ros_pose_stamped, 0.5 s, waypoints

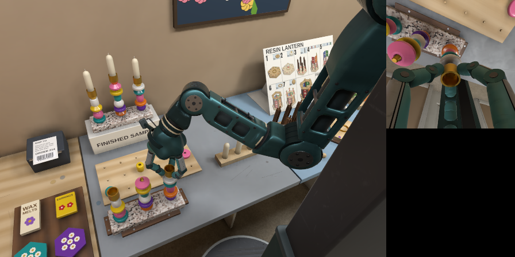R 150 335 171, 0 -1 -100, 24 -97 1, 25, tips 0 -21 152, 17 10 153, -18 11 152. Base. Camera -283 315 730, 73 -7 -68, -7 -100 3
pose: {position: {x: 0.1498, y: 0.3348, z: 0.1712}, orientation: {x: 0.993, y: 0.119, z: -0.001, w: 0.007}}
gripper: {position: 0.0246}
thumb: {thumb_x: 0.0000, thumb_y: -0.0206, thumb_z: 0.1523}
index: {index_x: 0.0175, index_y: 0.0101, index_z: 0.1527}
middle: {middle_x: -0.0182, middle_y: 0.0105, middle_z: 0.1524}
base: {forward: 0.0000, left: 0.0000, turn_left: 0.000}

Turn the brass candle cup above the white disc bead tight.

pose: {position: {x: 0.1488, y: 0.3351, z: 0.1722}, orientation: {x: 1.000, y: -0.031, z: -0.001, w: 0.003}}
gripper: {position: 0.0095}
thumb: {thumb_x: 0.0000, thumb_y: -0.0141, thumb_z: 0.1495}
index: {index_x: 0.0086, index_y: 0.0052, index_z: 0.1487}
middle: {middle_x: -0.0102, middle_y: 0.0055, middle_z: 0.1484}
